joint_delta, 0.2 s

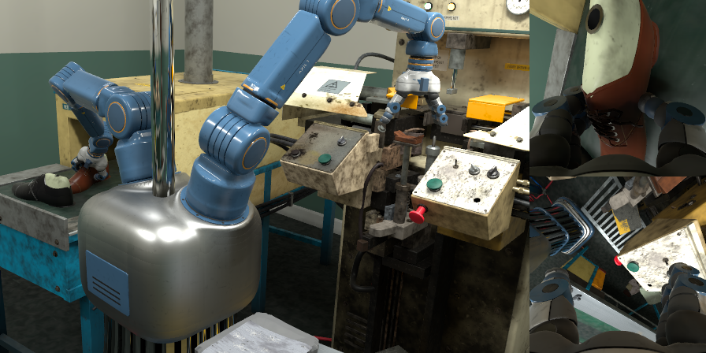R joints -7 26 -23 74 -10 78 30, 503 -336 1144, 0 0 -100, 75 -67 0, 115, tips 0 -72 116, 15 70 117, -15 70 117. L joints 91 58 40 77 56 -32 -42, 253 798 794, 12 64 -76, 51 -69 -51, 49, tips 0 35 114, 14 -35 117, -15 -37 117. Torso joints 187. Camera -756 -957 1374, 72 63 -29, 67 -74 4

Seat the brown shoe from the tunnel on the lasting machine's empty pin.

R500501500499500501500500 L501507505501482493526486t500496499i501504498m500506498
